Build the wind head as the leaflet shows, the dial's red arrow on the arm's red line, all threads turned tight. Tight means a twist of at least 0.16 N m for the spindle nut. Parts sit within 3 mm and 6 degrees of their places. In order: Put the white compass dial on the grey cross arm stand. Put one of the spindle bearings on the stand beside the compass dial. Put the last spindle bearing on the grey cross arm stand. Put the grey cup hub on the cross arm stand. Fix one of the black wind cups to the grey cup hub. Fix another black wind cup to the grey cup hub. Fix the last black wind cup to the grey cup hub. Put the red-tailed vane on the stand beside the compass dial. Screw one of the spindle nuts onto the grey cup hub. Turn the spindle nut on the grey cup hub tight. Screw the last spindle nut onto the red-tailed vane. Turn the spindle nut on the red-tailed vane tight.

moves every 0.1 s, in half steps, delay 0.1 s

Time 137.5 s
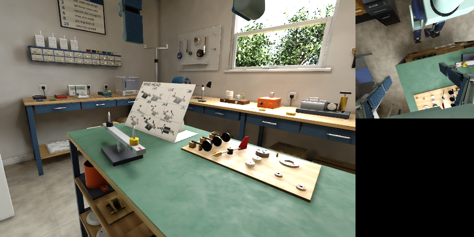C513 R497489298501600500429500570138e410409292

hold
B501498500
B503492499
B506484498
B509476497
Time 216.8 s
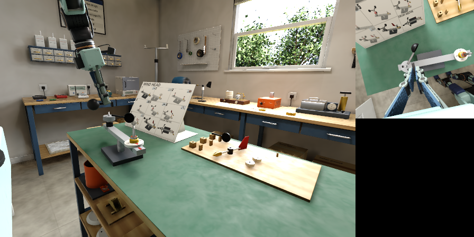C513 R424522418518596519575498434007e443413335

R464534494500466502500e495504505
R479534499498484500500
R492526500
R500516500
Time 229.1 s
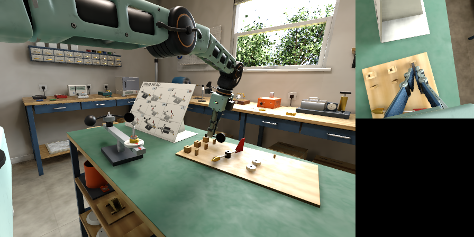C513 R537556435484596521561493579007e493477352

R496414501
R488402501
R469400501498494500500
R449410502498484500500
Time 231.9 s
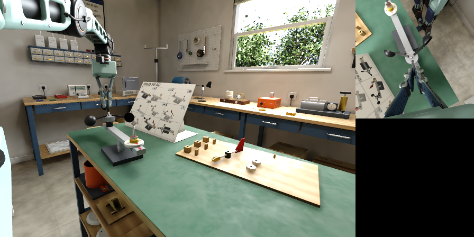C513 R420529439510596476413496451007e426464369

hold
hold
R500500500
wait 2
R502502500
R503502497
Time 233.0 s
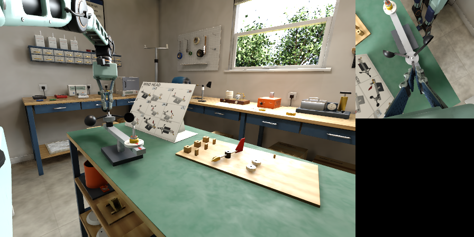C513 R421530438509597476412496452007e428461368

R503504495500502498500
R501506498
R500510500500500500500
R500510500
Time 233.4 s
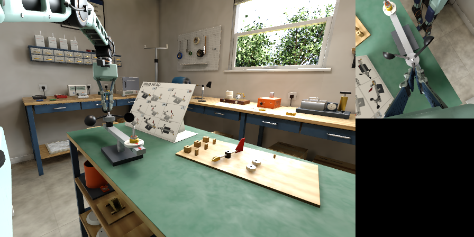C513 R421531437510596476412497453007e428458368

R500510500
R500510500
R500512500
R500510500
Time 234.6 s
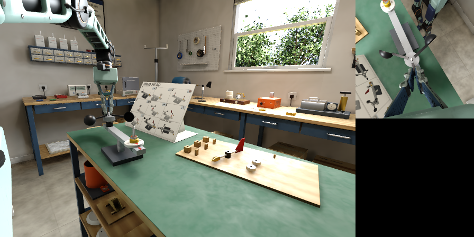C513 R421535437509597476412497452007e428459368

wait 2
R498500500500492500500
R496500499500486500500
R495500497500482500500
R495500497500480500500
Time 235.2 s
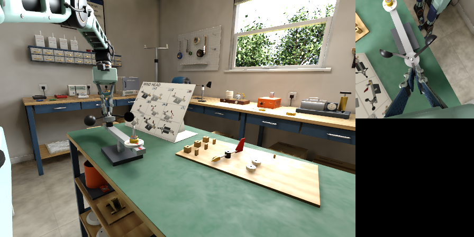C513 R421535437511596476415497447007e427458367

R495500497500482500500
R495500497500484500500
hold
R500500498500496500500
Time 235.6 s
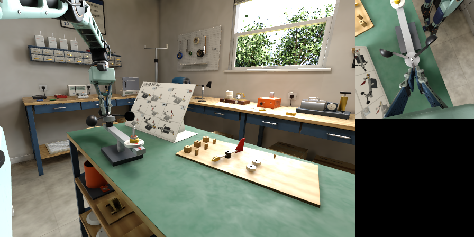C513 R420535436514596478423497436007e426455367

hold
hold
R500500500500500500515
hold
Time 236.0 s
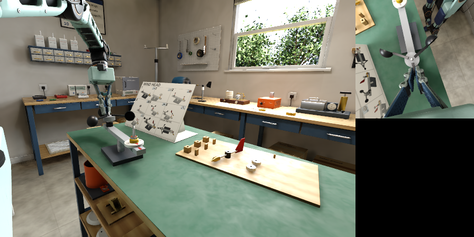C513 R420535436514596478424496435007e426455366

hold
hold
R500498500
R500480500
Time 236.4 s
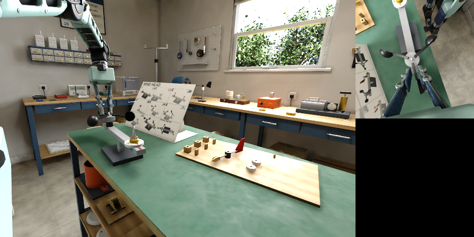C513 R420535436514596478424496435022e426455366

R504460499500502500516
R523452495502506501500
R548456487502514501500
R575472478502522501500
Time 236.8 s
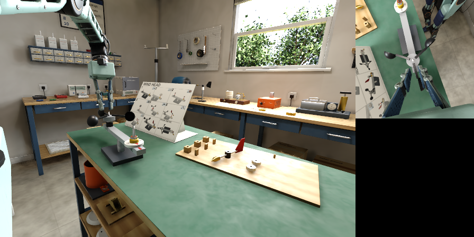C513 R421529436514597478423497437030e428451365

R590490473505528503500
R600498471505532503500
R600498471505532503500
R600500471506532501500
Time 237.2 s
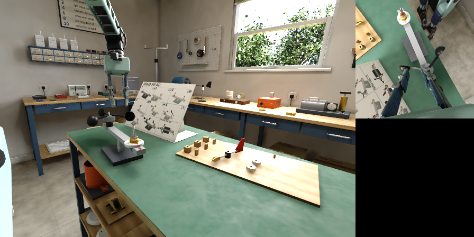C513 R440525430508598480412497453038e439438359

R598500471506532501500
R599498469506532501500
R600500471506532501500
R600500471506530501500
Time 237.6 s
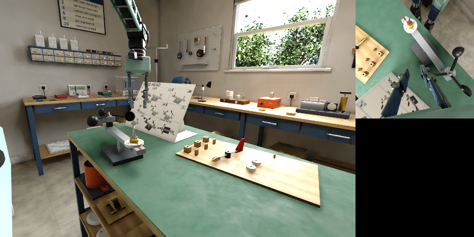C513 R461525424502599483403498475038e450431352

R598500471506530501500
R600500471506532499500
R600500471506532499500
R598500473506530499500
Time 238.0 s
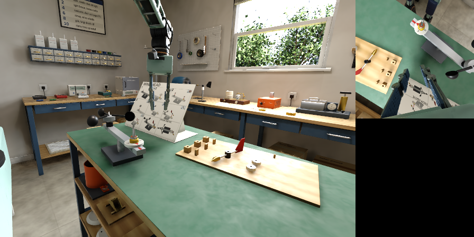C513 R483525417498599488400498499038e459427347

R600498471505532497500
R600500471505532497500
R600500471505532497500
R602502470505532497500
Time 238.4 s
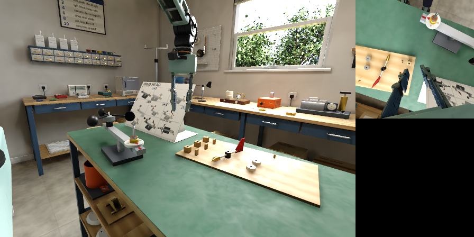C513 R504525411497600493403499522038e468427343

R602506470505532497500
R596516471505530497500
R593526474505530495500
R588544473505526495500
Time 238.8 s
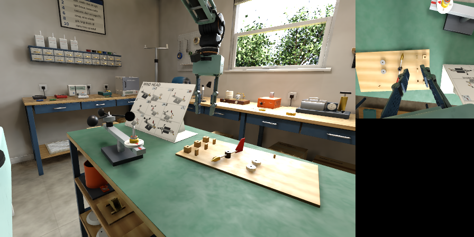C513 R528527404498600498412499547038e479431341

R579560477503518497500
R559576482501510498500
R540584489
R521578493
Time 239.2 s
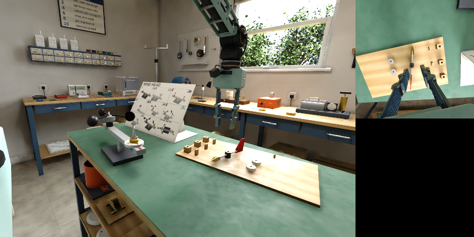C513 R543539400499600499418500557038e486438341

R510566498
R504546499
R500530500
R498516499
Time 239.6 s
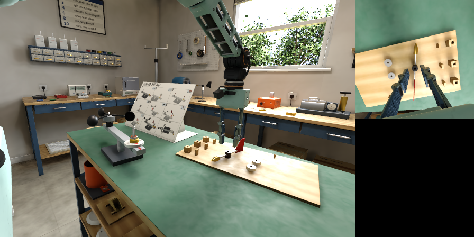C513 R546553399500600499418500557038e490446344

R498508500
hold
R500500500
hold
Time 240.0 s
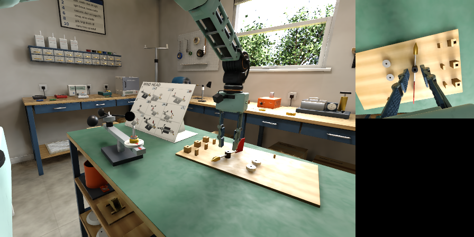C513 R546556399500600500418500557038e490447344

hold
R502502500
R502506501
R503508503
R503510503
R502510501
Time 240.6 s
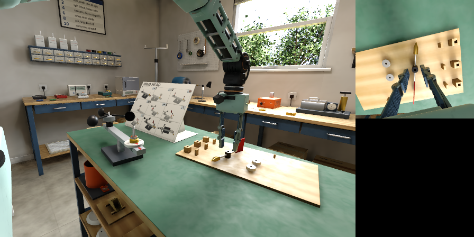C513 R546557399500600500418500557038e491448344

R502510501
R500510502
R500510500
R500510500
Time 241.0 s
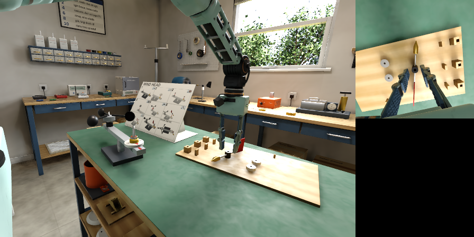C513 R546559400500600500418500557038e491449345

R500510500
R500510500
R500510500
R500510500
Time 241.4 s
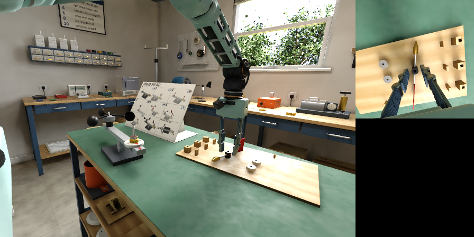C513 R546561400500600500418500557038e492451345

R500510500
R500510500
hold
R500502500
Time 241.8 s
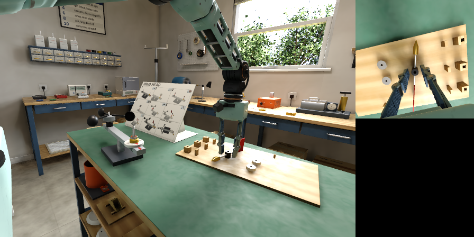C513 R546563400500600500418500557038e492452345

R500500500500500500472
hold
hold
hold
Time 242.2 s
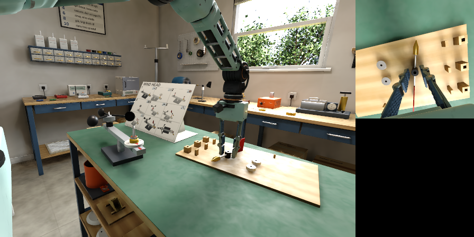C513 R546563400500600500418500557024e492452346

hold
hold
hold
hold
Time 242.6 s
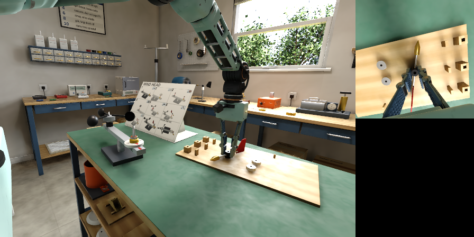C513 R546563400500600500418500557019e492452346

R500482500
R500462500
R500440500
R500424500
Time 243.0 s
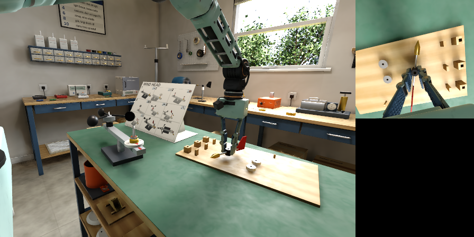C513 R546560400500600500418500557019e491450345

R496408499
R489402496
R474402494500498502500
R454410488500494502500
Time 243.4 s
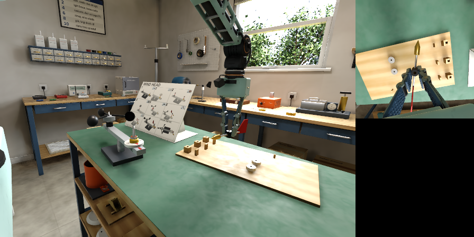C513 R545541399501600500418500557019e488440341

R430426483500480500500e447426473
R413448479498466500500
R402470478498460500500
R399488474499458502500
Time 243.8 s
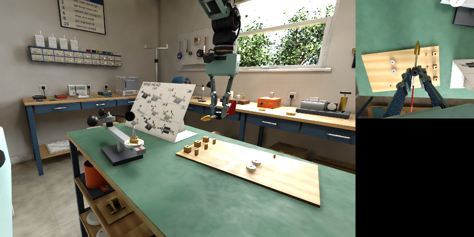C513 R529524395501600501409500542019e474420332

R395496473499458502500
R395498473499458502500
R398498475498458500500
R396500475499458502500
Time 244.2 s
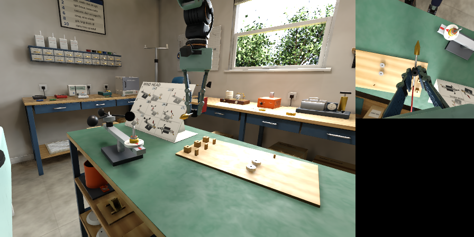C513 R509523390501600500401500516019e466412326

R398498475499460502500
R398498475499460502500
R399500474500460500500
R399500474500460500500
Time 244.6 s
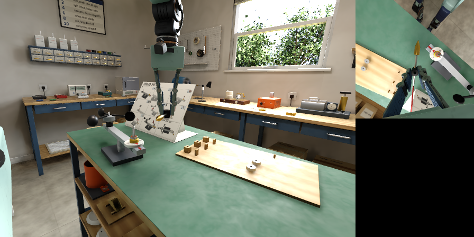C513 R487523385500600500401500485019e457405318

R414502477499464502500
R432504483499472502500
R457512490499486502500
R476514495
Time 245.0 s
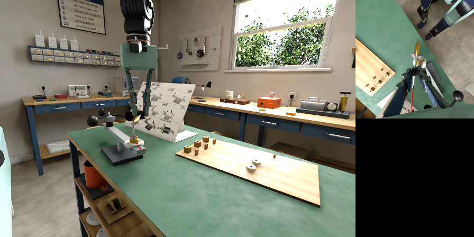C513 R468524380500600500409500459019e450402312

R491512498
R496504499
hold
R500500500
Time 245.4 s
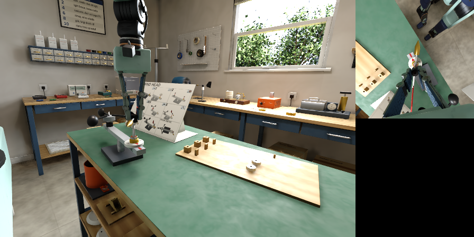C513 R465526379500600500409500458019e450402312

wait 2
R500500500
hold
R500500500500498500500
R500502498500492500500
